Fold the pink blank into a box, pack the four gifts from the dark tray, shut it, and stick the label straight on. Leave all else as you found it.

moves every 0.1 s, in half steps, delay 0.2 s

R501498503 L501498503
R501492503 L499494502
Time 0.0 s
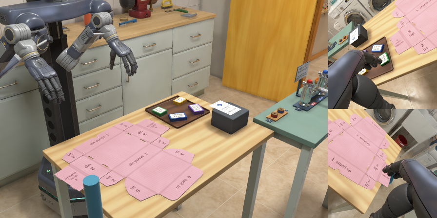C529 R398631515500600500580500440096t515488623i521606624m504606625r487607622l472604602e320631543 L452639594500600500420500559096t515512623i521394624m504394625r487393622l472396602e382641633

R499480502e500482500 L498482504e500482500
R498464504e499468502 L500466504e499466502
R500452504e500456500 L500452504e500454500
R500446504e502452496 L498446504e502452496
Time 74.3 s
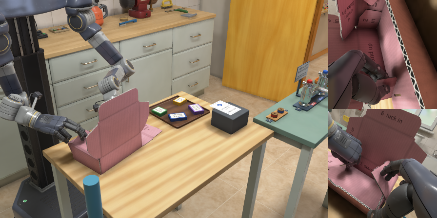C529 R421664492553584511581453466071t516504625i524593625m506588625r490540566l479539560e345664557 L467678509563575480530501595000t514464624i524451625m506454623r490457556l478458551e451649619

R510508500498498497500t500495500i500488500m500495500
R509508498i500495500m500494500
R508508497500498500500i500495500m500494500
R508508497500498500500i500495500
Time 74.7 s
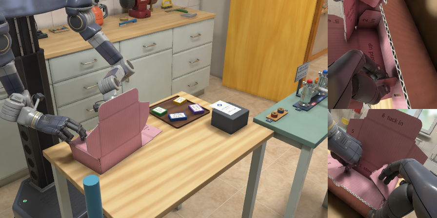C529 R423664492556582508580449467062t515503625i524581625m506580626r490540566l479539560e347664560 L467678509563575480530501595000t514464624i524451625m506454623r490457556l478458551e451649619

R508508497500500500500t500501500i500499500m500499500
R508510497500500500500t500509501i500497500m500497499r500500498l500500499
R509512495t501518500i499494499m500494498r500500497l501500497
R509514493498500501500t501523500i499492499m500491498r500500497
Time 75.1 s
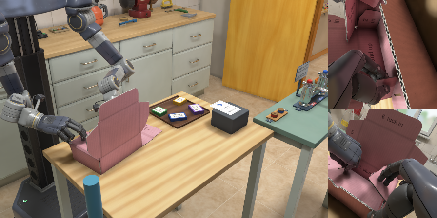C529 R424664492557582508579448467061t515501624i524577625m506576625r490540566l479539560e347664560 L467678509563575480530501595000t514464624i524451625m506454623r490457556l478458551e451649619

R507514492498500504500r500500497l501501497 L498532501
R504518492499502508500t501517497i499488498m499487498r500500497
R501524492500504513500i500489499m499486499r500500497l500500498
R501528492499506516500t500504499i500494500m499488500r500500497l500500498
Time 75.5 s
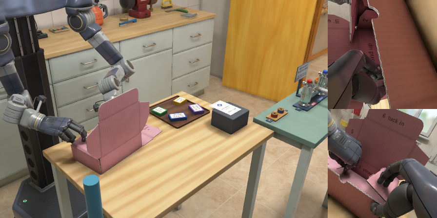C529 R425665492557582507579447468037t515519625i523570625m507572624r490540563l479540557e346664559 L467678509563575480530501595000t514464624i524451625m506454623r490457556l478458551e451649619

R501528492499506516500t499498500i501500501m500492500l500500498
R501522492500504510500r500501498l500501498
Rt498497501i500502501m499495499
Rt499496500r500502500
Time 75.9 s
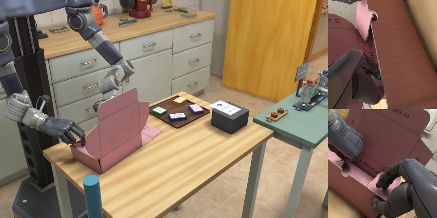C529 R425668491550586504582454466025t517524624i523561624m507566625r490540560l479540554e345664559 L467678509563575480530501595000t514464624i524452625m506454623r490457556l478458551e451649619

Rt499496500i500502500m499496499r500501501l500500501
R498516491r500500502l501499502
Rt500498500m500497500l500500502
R495514491502500506500t500496501i501506501m500502501r500500502l500500502
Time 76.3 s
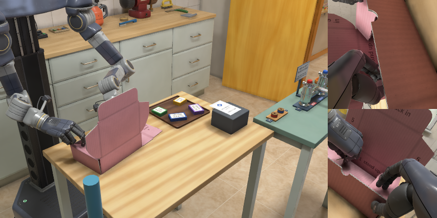C529 R425669491550587503582454466030t516519624i523563625m507566625r490542559l478541553e346664559 L467678509563575480530501595000t514464624i524452625m506454623r490457556l478458551e451650619

R491514489500498507500t500492500i501515501m499513501r500500502l500500502
R491514489500498507500t500490500i500520500m500519500
R492512486501498504500i500516500m499517500r500500502l500500502
R491510489501496504500m498512499r500500502
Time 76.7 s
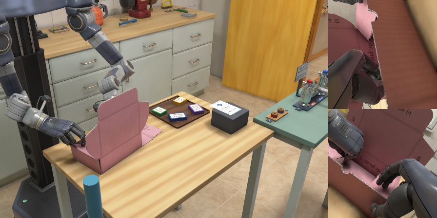C529 R424669491548588504583456467041t515515624i524571626m508571625r490541562l478540556e345664558 L467678509563575480530501595000t514464624i524452625m506454623r490457556l478458551e451650619

R491506492499496506500i500503500r500500502l500500502
R491504489499490506500m498503500r500500502
R492504486496482505500m498499501
R494506482494470505500r500499501l501499501
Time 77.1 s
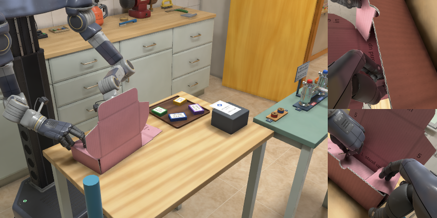C529 R422671490545589505586458469066t515507624i524586626m507591624r490541564l478540558e343665555 L467678509563575480530501595000t514464624i524452625m506454623r490457556l478458551e451650619

R494506479495458506500m498495500r500499501
R494506476495454506500m499494500
R496504475494454505500m499493500
R502504476494452505500m499491501
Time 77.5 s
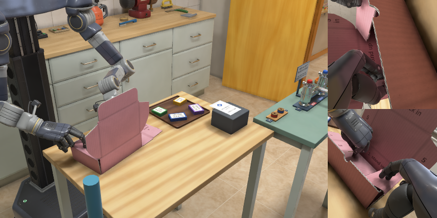C529 R421670487540591510591460491068t515507624i524587625m506593625r490540566l479539559e331665535 L467678509563575480530501595000t514464624i524452625m506454623r490457556l478458551e451650619

R506504475492452503500m499490500
R509504475493454500500m500490500
R509506475493454500500m500490500
R512506476493452500500m499490500
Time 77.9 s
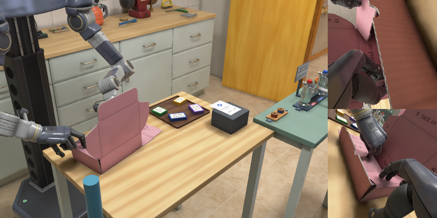C529 R420670483533592518589463526067t515507624i524587625m506591625r490540566l479539559e326656511 L467678509563575480530501595000t514464624i524452625m506454623r490457556l478458551e451650619

R516506478493452500500m499490500
R517506479493454500500e549444432
R517506479493458500500m499492500
R511506484496474501500
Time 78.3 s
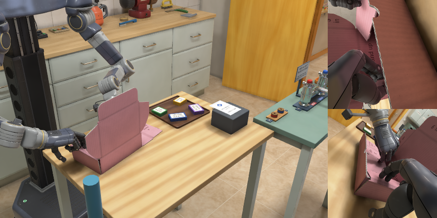C529 R422670479527593525573464558065t515507624i524587625m506587625r490540566l479539559e334646494 L467678509563575480530501595000t514464624i524452625m506454623r490457556l478458551e451650619

R505506491
hold
hold
R503506498498500501500t500506500i500495500m499497500
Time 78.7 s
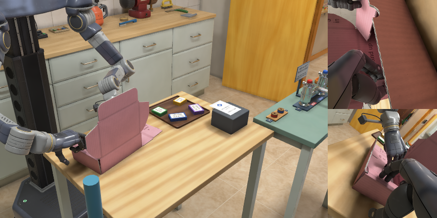C529 R424670477522594527559465573065t515507624i524587625m506586625r490540566l479539559e341639487 L467678509563575480530501595000t514464624i524452625m506454623r490457556l478458551e451650619

R506504498m500499500
R507502500498500504500t500506500i499500500
R507502502498498504500t500505500i499501500
R507502502m499500500
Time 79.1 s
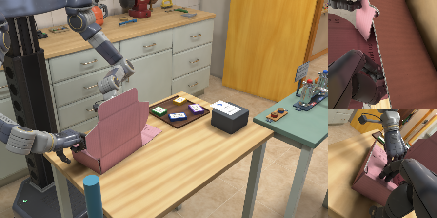C529 R425670477522594527558465573058t515512624i524585625m506586625r490540566l479539559e341639487 L467678509563575480530501595000t514464624i524452625m506454623r490457556l478458551e451650619

R505500504498498501500t499504500m500501500
R505498504m500501500
R506498505498498501500t500503500m501500500
R506500505497498502500t500503500m500499500
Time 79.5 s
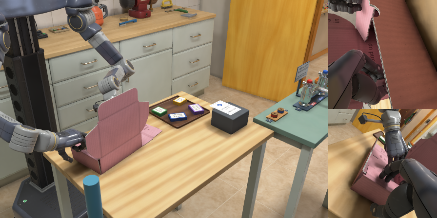C529 R426670478520594526558467575054t515517624i523586625m506586625r490540566l479539559e343638486 L467678509563575480530501595000t514464624i524452625m506454623r490457556l478458551e451650619

R506500505m500499500
R506500505497500502500t500502500
R505500506495500504500t500502500
R504498505495500504500t500502500
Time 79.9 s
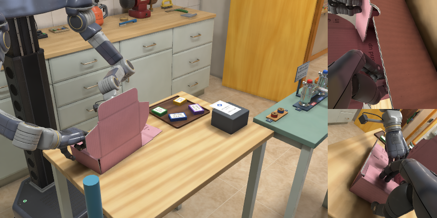C529 R427669479519595525557469576051t515520624i523586625m507586625r490540566l479539559e343638486 L467678509563575480530501595000t514464624i524452625m506454623r490457556l478458551e451650619

R505498504495500504500t500502500
R506502505494500505500t500503500i500497500m500497500
R508506507490500507500t500506499i500495500m500495500r500500498l500500499
R508510504486500511500t500507499i500494500m500495500l500500498
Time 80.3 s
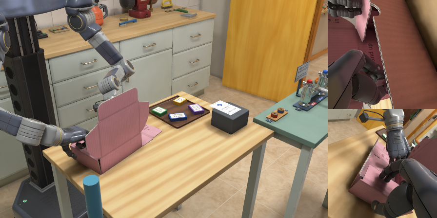C529 R428669480516596521558474577049t515522624i523586625m507586625r490540566l479539559e344637485 L467678509563575480530501595000t514464624i524452625m506454623r490457556l478458551e451650619

R508516504483500513500t500503499i500497500r500500498
R508520504479500516500
R507520502478500517500
R506516501478500517500e509482488
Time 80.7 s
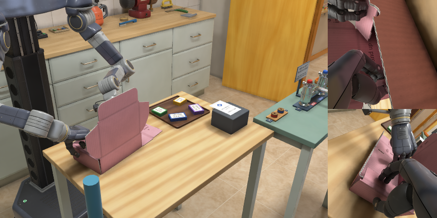C529 R429671481508599511560487579038t515528623i523581625m507582625r490540564l479539558e345636484 L467678509563575480530501595000t514464624i524452625m506454623r490457556l478458551e451650619

R504514502478502517500t500502500i500497500m499497500
R503514500476502518500
R503514500476500518500t500502500m500497500
R504514502476500518500t500502500i500498500m500497500
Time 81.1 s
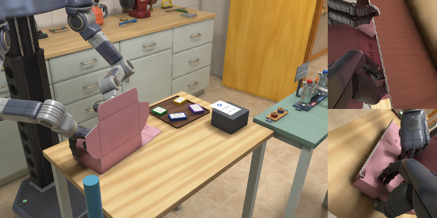C529 R430673481496600494560507579037t515528623i523580625m506580625r490540564l479539557e347633482 L467678509563575480530501595000t514464624i524452625m506454623r490457556l478458551e451649619

R502512503478500517500t500502500i500497500m500497500
R501512502478500517500t500502500
R500512500479500516500t500502500i500498500m500498500
R499508498487500510500t500502500i500498500m500498500
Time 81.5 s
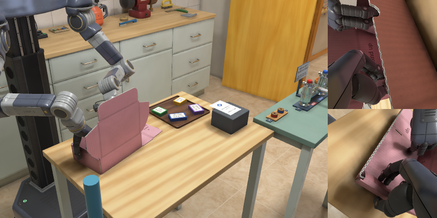C529 R430675482483596477558529576032t515530623i523577625m506577625r490540564l479539557e352629481 L467678509563575480530501595000t514464624i524452625m506454623r490457556l478458551e451649619

R498504497494500505500t500502500i500497500m500497500
R496502495t500502500
R495502494t500502500i500497500m500497500
Rt500502500
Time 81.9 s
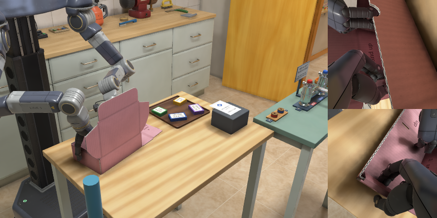C529 R430676481476592469556539573027t516533623i523575625m506576625r490540564l479539557e355627480 L467678509563575480530501595000t514464624i524452625m506454623r490457556l478458551e451649619

hold
Ri500497499m500497499
R498502494t500501499
Rt500501500i500497500
Ri500497500m500497500
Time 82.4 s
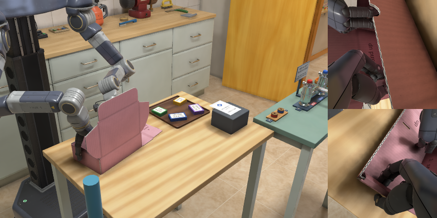C529 R430677481476592468555540573024t516535623i523574625m506574625r490540563l479539557e355627480 L467678509563575480530501595000t514464624i524452625m506454623r490457556l478458551e451649619

hold
Rt500501500
Ri500497499m500497499
hold
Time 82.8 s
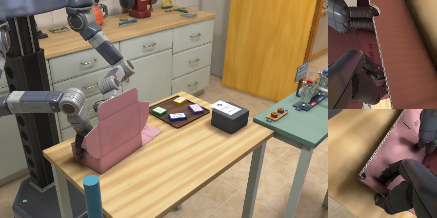C529 R430677481476592468555540573022t516536623i524574625m506573625r490540563l479539557e355627480 L467678509563575480530501595000t514464624i524452625m506454623r490457556l478458551e451649619

Ri500497500m500497499
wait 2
Rt500501500m500497500
hold
Ri500497500
Rt500501499m500497499
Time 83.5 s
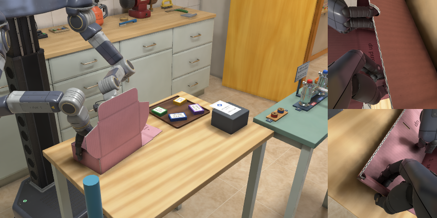C529 R430677481476592468555540573021t516537623i524572625m506572625r490541563l479539557e355627480 L467678509563575480530501595000t514464624i524452625m506454623r490457556l478458551e451649619

Rt500502499i499497499
R495502491i499497499
hold
hold
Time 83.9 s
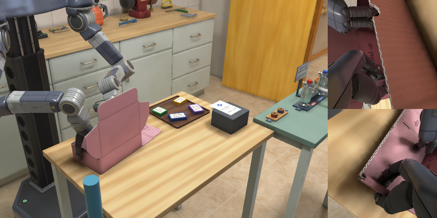C529 R430677481476592468555540573019t516537622i524572625m506571625r490541563l479539557e355627480 L467678509563575480530501595000t514464624i524452625m506454623r490457556l478458551e451649619

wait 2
R493502490
R491502489t499501500
hold
R495502491
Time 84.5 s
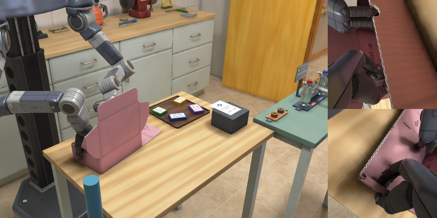C529 R429676481476592468555540573018t516538622i523571625m506571625r490541563l479539557e355627480 L467678509563575479530501595000t514464624i524452625m506454623r490457556l478458551e451649619

Rt500501500
hold
hold
R497498492511502491500e486502498
R498494494523502484500l500500499
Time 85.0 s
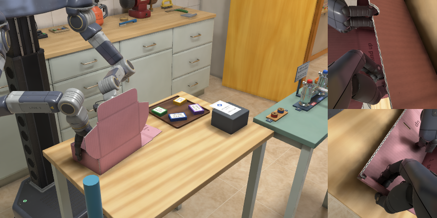C529 R429676480476592468555540573018t516538623i523571625m506571625r490541563l479539557e354627480 L467678509563575479530501595000t514464624i524452625m506454623r490457556l478458551e451649619

R498492494528502481500i500497500m500497500r500500499
R496492495527502479500t500503499r500500498l500501498
R495492494527500479500t500505498i500496499m500497499r500500497
R496494495527500479500t500504499m500497499l501501498
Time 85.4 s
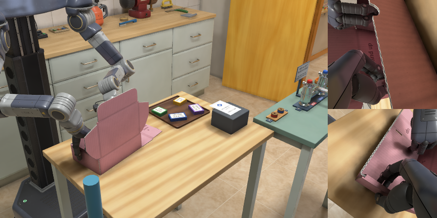C529 R429675480486597482559522578017t516538623i523570625m506570625r490541563l479539557e351629481 L467678509563575479530501595000t514464624i524452625m506454623r490457556l478458551e451649619

R499496496527500479500t500501500i500498499m500498499r500500497l501501498
R499498496527500479500t500499500i500500501m500500501r500501498l500501498
R498500497525500480500t500498501i500501501m500501501l500500499
R498504497524500482500t500498500r499501501l500499501
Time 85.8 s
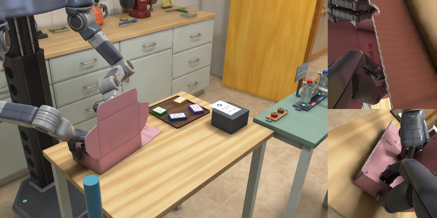C529 R429674480502600503560497580015t516539623i523569624m506568624r490541559l479541554e346634483 L467678509563575479530501595000t514464624i524452625m506454623r490457556l478458551e451649619

R498512497515500491500t500499501r499500502l500499502
R499522498t500498501r500499503l500499502
R500528500l501499502e498502501 L501532504
R500536500t500491501i500496500m500496500r500500503l500500502
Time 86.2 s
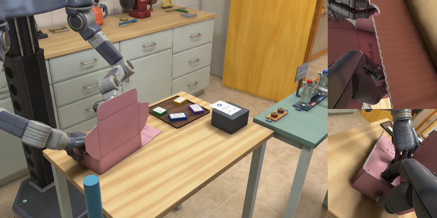C529 R429675480513598517559479578019t515536624i523570626m506570625r490541560l478540555e345638486 L467678509563575480530501595000t514464624i524452625m506454623r490457556l478458551e451649619

R498536497r500500504l500500502
R495534494i500495500m500496500r500499505
R500534500i500496499r500499506l500500502
R504534505m500496499r500500506
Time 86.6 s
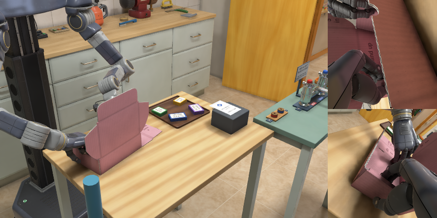C529 R429676480516597516558478578025t515528625i524569626m506568626r490541560l478540557e344638486 L467678509563575479530501595000t514464624i524452625m506454623r490457556l478458551e451649620

R501534502i500496499r500500507
R498534497r500500508l501500501
R500536500m500497498r500500508
R505536506i499495499m500496498r500500509
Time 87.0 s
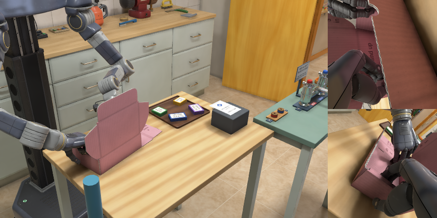C529 R429676480517597516558477578025t515527625i524568626m506568626r490540562l478540559e344638486 L467678509563575479530501595000t514464624i524452625m506454623r490457556l478458551e451649620

Rr500501510
R502534503
R501526502500498513500r499502509
R502516503498498514500i499495498r499503509
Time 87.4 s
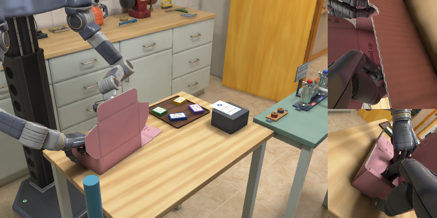C529 R429675480518597516559477578025t515527625i524568626m507568625r491538564l479540559e344639487 L467678509563575479530501595000t514464624i524452625m506454623r490457556l478458551e451649620

R504506505498498514500m499495498
R504498505498498514500r499503508
R502498503
Ri500496499r500502505
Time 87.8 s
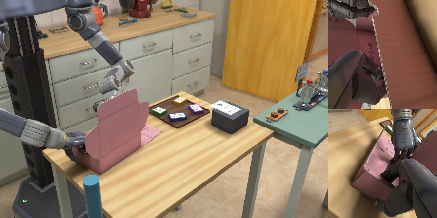C529 R429675480514598514560480578024t515527625i523567625m506567625r490539570l479540559e344638486 L467678509563575479530501595000t514464624i524452625m506454623r490457556l478458551e451650620

Rr500502503
Ri500497500r500502502
R501504502498498504500t500505500i500500501m500499500r500501495
R504504502487498510500t500506499i500502500m501501500r500500494
R505504504476500518500t500506500i500502500r500499495
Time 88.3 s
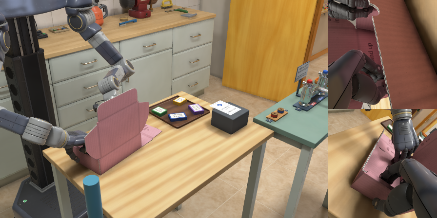C529 R429674480511598514560482578024t515527625i524566625m506566625r490541573l479540559e345637485 L467678509563575480530501595000t514464624i524452625m506454623r490457556l478458551e451650620

R504502505471500522500t500505500r500499497e509476483
R504502505471500522500t500504500m500500501
R504506505471500522500t500505500
R505508504473500521500t500505500
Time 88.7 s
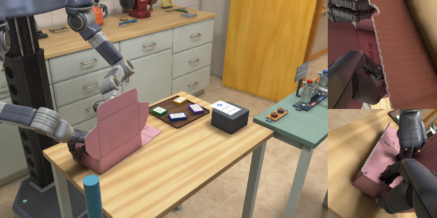C529 R429674480500600500560500580019t515534625i524568625m507568625r490540567l479540559e346634483 L467678509563575480530501595000t514464624i524452625m506454623r490457556l478458551e451650620

R505510504473500521500
R504512505473500521500t500508497i499495499m499494498
R501510502478500517500t502524488i498487496m499486494r500500498l500500498
R500510500486500511500t505538478i498480493m499480491r500500497e515484493
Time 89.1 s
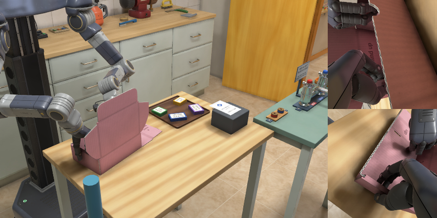C529 R430675480484596479559526577016t515538625i524568625m507568626r490540566l479540559e351629481 L467678509563575480530501595000t514464624i524452625m506454623r490457556l478458551e451650619

R499508498492500506500t506540475i498480492m499479490l501500497
R499506498i498485494m499483492r500500497
R498506497t506537477l501501498
R499506498500500503500r500500497l500500498
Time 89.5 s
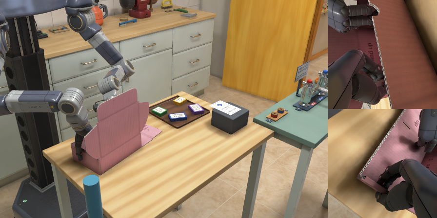C529 R429676480476592468555540573006t515542623i524562624m506563624r490541563l479540557e354626479 L467678509563575480530501595000t514464624i524452625m506454623r490457556l478458551e451650619

Ri498484494r500500497l500500498
hold
R499506498498500501500r500501497l500501498
R500502497508500494500
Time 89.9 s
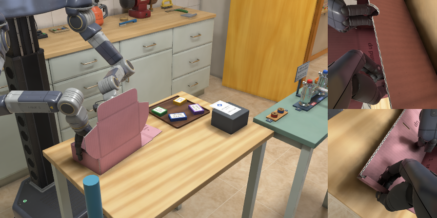C529 R429676480476592469555539573006t515542623i523562624m506564623r490540560l479540554e354626479 L467678509563575480530501595000t514464624i524452625m506454623r490457556l478458551e451650619

R500498497517500487500
R500494497524500482500r500501499l500501499
R499490498525500480500
R499488498525500480500
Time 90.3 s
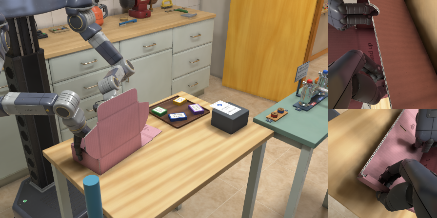C529 R429676480482595476557531576005t515543622i523563624m506563624r490541557l478541552e352628480 L467678509563575480530501595000t514464624i524452625m506454623r490457556l478458551e451650619

R500490497525502480500i498484494r500501499l500500499
R499494496528502481500
R498496494530502480500i498486494m500487493
R498496494530502480500t505537476
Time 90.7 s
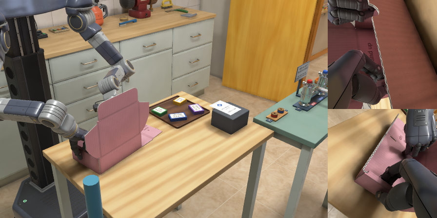C529 R429675480496600494560507580003t515542623i523561624m505560623r490544557l478542551e347633482 L467678509563575480530501595000t514464624i524452625m506454623r490457556l478458551e451650620

R498500497527502482500
R499508498517502489500m499488494
R500518500e497504502
R500526500
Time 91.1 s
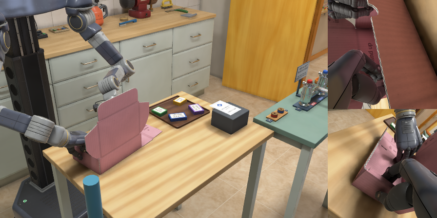C529 R429675480511599513559483579003t516542623i522560624m506560623r490545557l478542551e345637485 L467678509563575480530501595000t514464624i524452625m506454623r490457556l478458551e451650620

R500534500
R500536500t506537476i499486494m500486492
hold
hold
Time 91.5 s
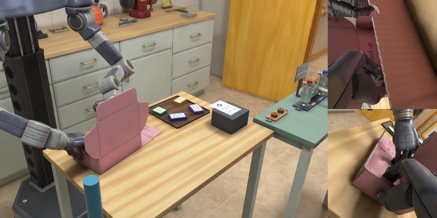C529 R429676480515598515558480579003t516542623i522560624m505560624r490545557l478542551e344637486 L467678509563575479530501595000t514464624i524452625m506454623r490457556l478458551e451650619

Rt502520490i499493497m500493496r500499500
Rt499500500i499500500m499500500r500500501
Rt500499500i500502500m499502500r500500501
Rt500499500r500500501
R500534500505502509500r500500501
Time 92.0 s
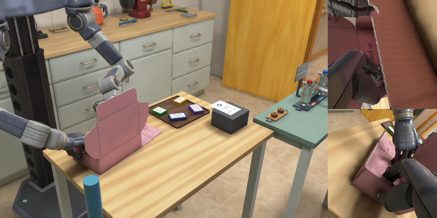C529 R429676480516598514558479579005t516540623i522561624m506560624r490545557l478542551e344638486 L467678509563575479530501595000t514464624i524452625m506454623r490457556l478458551e451650620

Rr500500501
R500534500t499496501i501502502m501500502r500495509l501497508
Ri501501502l501497509
Ri501499501m501500501
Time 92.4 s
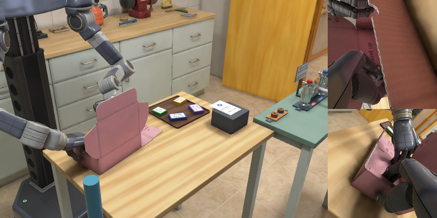C529 R429676480517597515558478578009t516538623i523562624m505562624r490545557l478542551e344638486 L467678509563575479530501595000t514464624i524452625m506454623r490457556l478458551e451650620

Rt499496500
hold
Rm501499500r500501505 L500528500504500505500t503476491i496511495m499509495
Ri500498500m501498500r500501506 L500520500502500503500t500501500i500501500m500501500
